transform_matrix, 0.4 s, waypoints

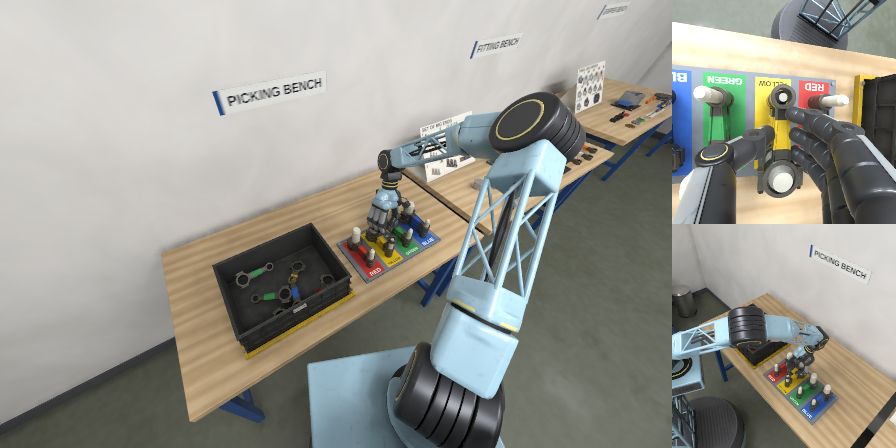R 657 -106 908, -35 7 -93, -37 91 21, 16, tips 0 -23 175, 30 10 177, 0 16 178, -30 17 178. Base. Camera 19 191 1669, 67 -10 -73, -15 -99 0
matrix: -0.863 -0.365 -0.349 0.657 -0.413 0.908 0.072 -0.106 0.291 0.207 -0.934 0.908; gripper: 0.016; thumb: 0.000 -0.023 0.175; index: 0.030 0.010 0.177; middle: 0.000 0.016 0.178; ring: -0.030 0.017 0.178
base: 0.000 0.000 0.000

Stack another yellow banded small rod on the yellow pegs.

matrix: -0.863 -0.365 -0.350 0.656 -0.414 0.908 0.073 -0.105 0.291 0.208 -0.934 0.869; gripper: 0.002; thumb: 0.000 -0.008 0.170; index: 0.030 0.008 0.177; middle: 0.000 0.002 0.172; ring: -0.030 0.008 0.175
